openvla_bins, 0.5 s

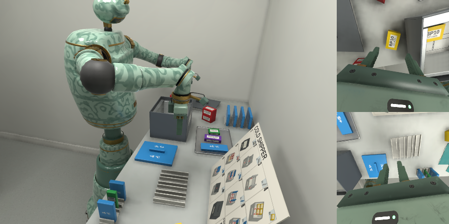R 42 69 791, -3 90 43, -6 43 -90, 24. L 101 -107 1329, -3 90 43, -63 32 -71, 73. Base. Camera 1498, 2 -90 -44

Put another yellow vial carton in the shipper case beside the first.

128 128 128 128 128 128 57 127 183 156 129 127 127 169 128 128 128
